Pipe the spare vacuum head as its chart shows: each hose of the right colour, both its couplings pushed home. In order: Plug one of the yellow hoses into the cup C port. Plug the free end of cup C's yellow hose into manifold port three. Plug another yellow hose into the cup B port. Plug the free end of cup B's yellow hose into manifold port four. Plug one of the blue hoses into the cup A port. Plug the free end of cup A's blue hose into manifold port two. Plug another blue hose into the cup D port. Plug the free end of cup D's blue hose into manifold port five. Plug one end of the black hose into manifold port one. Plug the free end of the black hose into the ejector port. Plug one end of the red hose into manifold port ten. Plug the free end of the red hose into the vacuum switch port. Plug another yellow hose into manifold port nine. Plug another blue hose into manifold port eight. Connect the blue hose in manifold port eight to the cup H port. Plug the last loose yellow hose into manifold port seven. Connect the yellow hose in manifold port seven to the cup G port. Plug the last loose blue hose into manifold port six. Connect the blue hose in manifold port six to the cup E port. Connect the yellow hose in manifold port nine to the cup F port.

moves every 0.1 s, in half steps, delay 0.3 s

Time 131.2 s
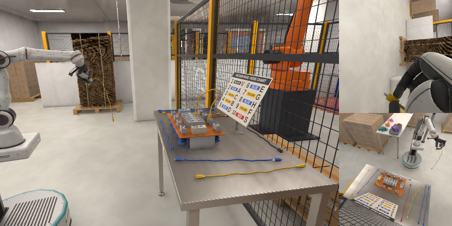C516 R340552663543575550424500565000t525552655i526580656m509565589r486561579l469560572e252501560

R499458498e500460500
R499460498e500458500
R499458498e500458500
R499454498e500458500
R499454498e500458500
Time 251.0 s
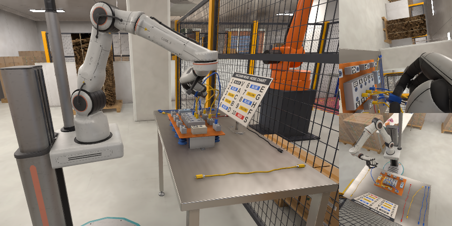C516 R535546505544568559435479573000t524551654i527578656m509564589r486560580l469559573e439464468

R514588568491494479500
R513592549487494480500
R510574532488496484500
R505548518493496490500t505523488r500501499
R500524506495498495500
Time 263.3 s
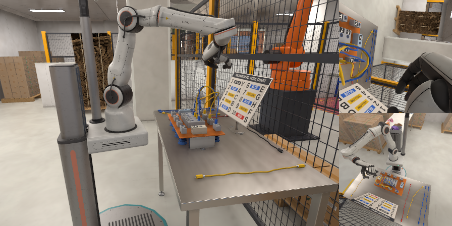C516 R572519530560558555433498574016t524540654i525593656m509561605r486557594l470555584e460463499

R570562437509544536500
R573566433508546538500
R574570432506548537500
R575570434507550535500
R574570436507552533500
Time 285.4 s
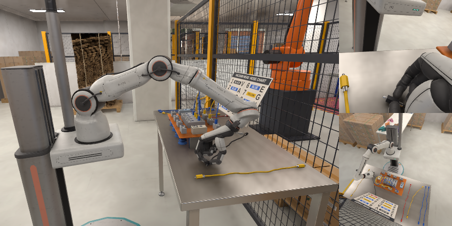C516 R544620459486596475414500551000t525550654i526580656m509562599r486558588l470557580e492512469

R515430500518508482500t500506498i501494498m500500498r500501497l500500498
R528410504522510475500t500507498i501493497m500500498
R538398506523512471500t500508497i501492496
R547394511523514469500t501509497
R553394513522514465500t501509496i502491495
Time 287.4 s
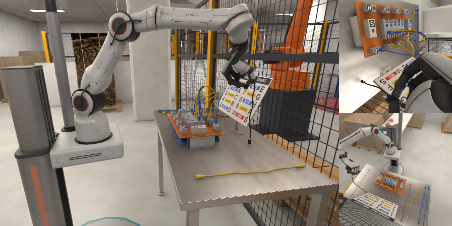C516 R585529472569571510459527587000t525551655i529579657m509563593r486560583l469558575e457473463

R465422521507520498500t503515493i503485491
R455424520506520500500t502512494i502488492m500500499l501501499
R448424523506522502500t502515493i503485491
R441424525508522502500t503517492i504483490
R437426526508522502500t503519490i504481488
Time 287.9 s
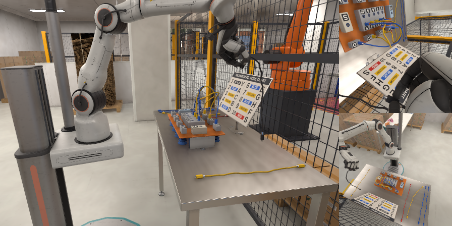C516 R579509477573569500478523595000t524551655i526579657m509564589r486561580l469559572e442465468

R431428524507524504500t503521489i504480487
R428426527509524505500t503522488
R423424530509524505500i504479486m500500501l500499501
R417424530509524505500i504478485
R409424535512524503500t502523487
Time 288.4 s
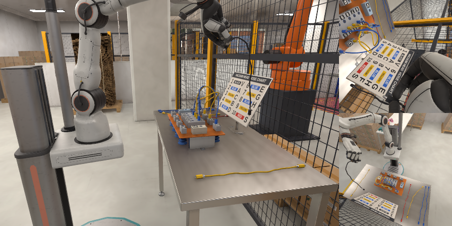C516 R561489483569571488500516599000t525552655i527579657m509564589r486561579l469560572e422460473

R406426538512524501500
R406426540512522501500
R404428546514518502500
R407432551515514500500
R409438557515510500500
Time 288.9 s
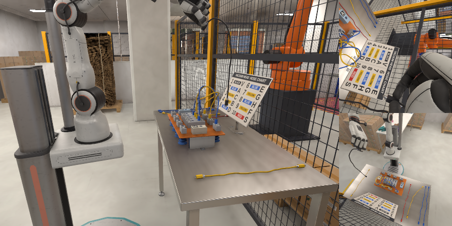C516 R537469492564574480522507597000t524552655i526579657m509564590r486561579l468559573e399460475

R414444567515502500500
R420450577513494499500
R431458591510486501500
R441468600508478500500
R451478609506470502500
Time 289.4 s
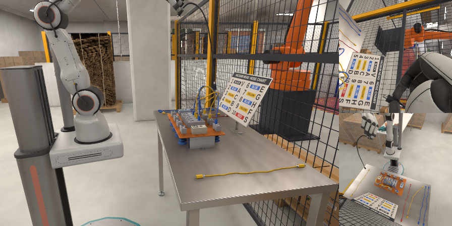C516 R512453510563576485529495596000t524552655i526579657m509564590r486561579l468559573e385463469

R456484612506466502500
R464490612504464501500
R465494615504464499500
R467500615502464499500
R469504616502462499500
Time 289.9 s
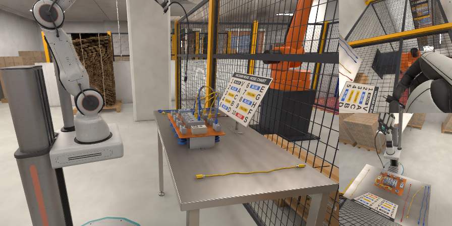C516 R499447537565576502508491599000t524552655i526579657m509564590r486561579l468559573e389463463

R470510620502462499500
R473516617501464498500
R472524615501466496500
R474532615501466496500
R474544613501466496500
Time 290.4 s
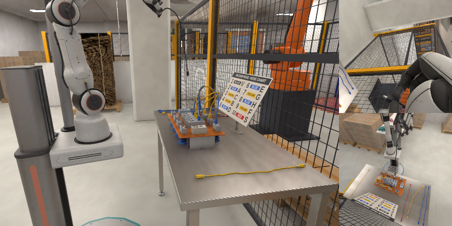C516 R488448572562575524473492596000t524552655i526579657m509564590r486561579l468559573e403460467

R477554610499468496500
R478566600499472498500
R481572590498476499500
R492548552500486500500
R498516514
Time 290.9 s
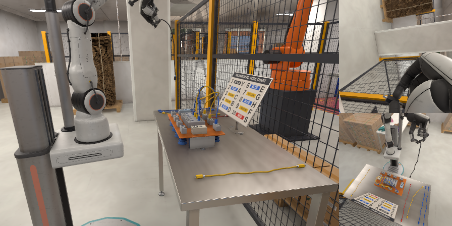C516 R480460603556574538447496585000t524552655i526579657m509564590r486561579l468559573e413459478

R499498496
R501498496t503521489m500500499l501501499
Rt503517491i504482489m500501498r500501498
Rt502513494i503486492m500501497l500501498
R504500495t501510495i502489493m500500499
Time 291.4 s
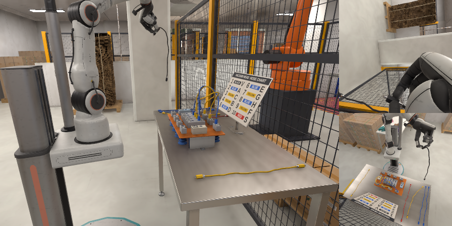C516 R478466610553574541442496582000t524552655i526579657m509564590r486561579l468559573e415459480

R504500493r499500500l501500500
Rm500499501
R501498496
hold
hold
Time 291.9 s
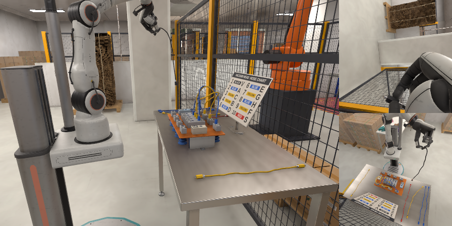C516 R479467610553574541442496581000t525551655i526579657m509564588r485562578l468560571e415459480

hold
hold
R492538529498492499500
R484578562496484499500
R484604579494482498500t502513494i503486492m500500501r500500501l500499501
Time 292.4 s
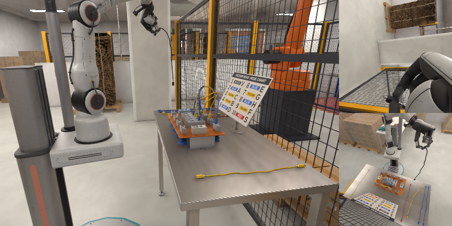C516 R479467610553574541442496581000t525551655i526579657m509564588r485562578l468560571e415459480

R484604570496484499500t502515492i503484490
R485602560498484499500t503518491i504482489
R485606554500484500500t503520489i505480487l501500500
R484612549500486500500t503522488i505478485
R485614546500488500500t503523488i505477485
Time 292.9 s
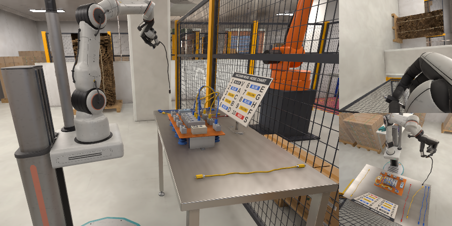C516 R475492628547576545431500572000t525551655i526579657m509564589r485561579l468559572e420461490

R488618534501490498500
R492618521502492499500t503523487
R501614498
R517604478504500499500
R539592457506508500500
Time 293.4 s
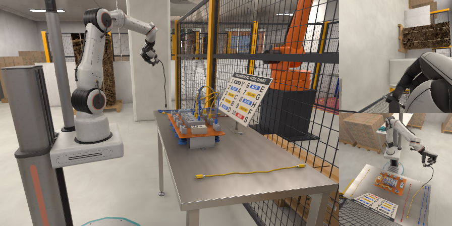C516 R471524640543576549424501565000t525552655i526579657m509564589r485561579l468559572e424463498

R559578444507512498500
R573568433507516496500
R581560427506520493500
R581552425504522493500
R584550424504522493500
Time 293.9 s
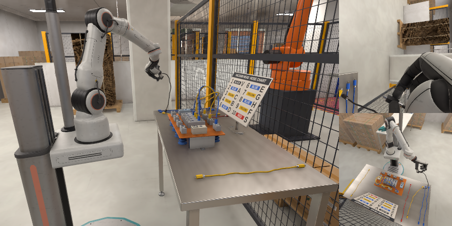C516 R482547631547573550429498570000t525552655i526579657m509564589r485561579l468559572e425463497

R584546424504524493500
R584542424502526492500
R582538423503526490500
R582538422501526490500
R574532429500524492500
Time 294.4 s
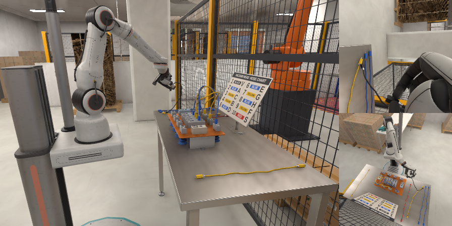C516 R508562608562567541447498585000t525552655i526579657m509564589r485561579l468559572e428462492

R563526439500520492500
R549518453500516494500
R532510468499512496500
R515502485
hold
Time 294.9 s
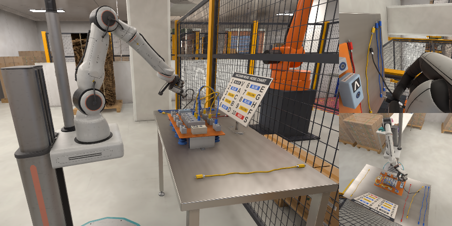C516 R528570590573563529464499593000t525552655i526579657m509564589r485561579l468559572e432463491

R498496499499502498500t503521489i505479486
Rt502517491i503483489m500501499r500501498l501501499
Rt502513494i503486492m500501498l500501498
Rt501510495i502489493l500501499
Ri499489493m500499500l501500500
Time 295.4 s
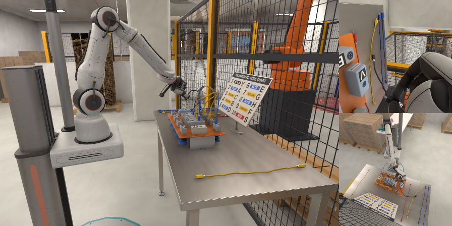C516 R530571588575562526467501594000t525552655i527578657m509564589r485562579l468560572e432463491

R499496498r500500501l501499501
R497494497
hold
hold
hold
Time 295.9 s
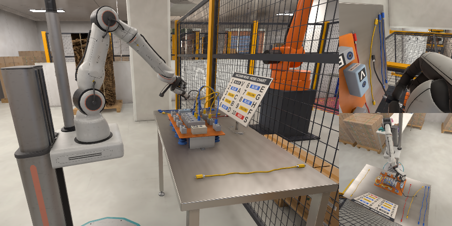C516 R530571588575561526467501594000t525551655i527578657m509564588r486562578l468560571e432463491

R499498498
hold
hold
R499498498501504498500
R502498494501508496500
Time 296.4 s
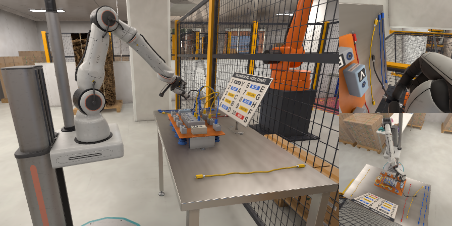C516 R529570588575562526467501594000t525551655i527578657m509564588r486562579l468559571e432463491

R500498492502510492500
R500500492501512490500
R501500490499516489500t502513494i502488493m500500501r500499500l501500501
R501500490499516489500t502515492i502486491
R501500488501518490500t503518491i503483490
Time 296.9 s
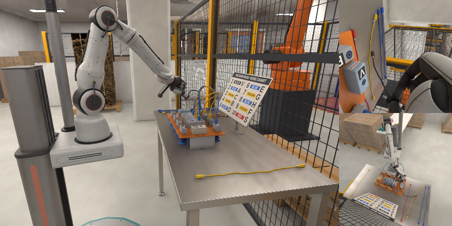C516 R530570587579558520474501597000t525551655i527578657m509564588r486562579l468559571e431463491

R503502488501518490500t503520489i504481488
R503502488499518487500t504522488i505479487
R505502489500520485500t504524487i505478485
R506502487500522485500
R506504485499526483500
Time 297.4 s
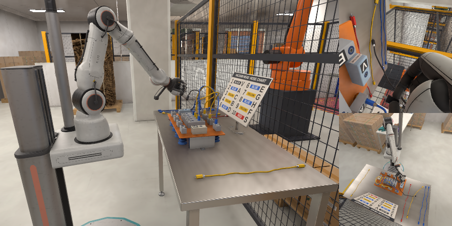C516 R532571584586550506491503600000t525551655i526578657m509564589r486561579l469559572e429463493

R509508482500532479500
R515512477500538477500
R516516473498538477500
R517522469498534477500
R514526473499524483500
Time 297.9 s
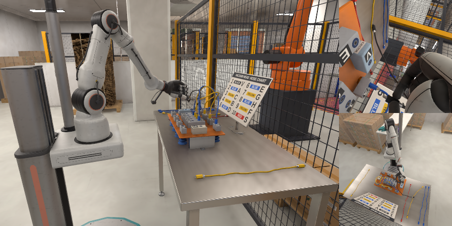C516 R535572578592536482518502598000t525551655i526578657m509564589r486561579l469559572e432466502

R510530480498512491500
R506522487
Rt503522488i504480487
Rt503518491i504483490m500501499r499501499l500501499
Rt502513493i502487492m500501498r499502498l500501498
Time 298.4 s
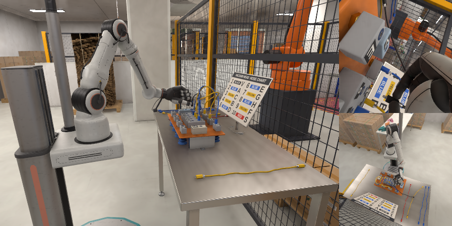C516 R538579572590526465536501593000t525551655i526578657m509564589r486561579l469559572e437472513

Rt501511495i502489494m500501499r500501499l500500499
hold
R499498498m500499501l501499501
R499508496
R500526494
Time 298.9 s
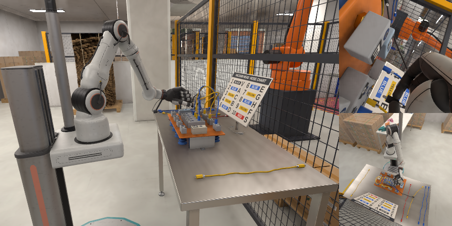C516 R538579572590525465536501593000t525551655i526578657m509565587r486562578l468560571e437472513

R500534494
R499526496
R499516498
R499510498
R499506498
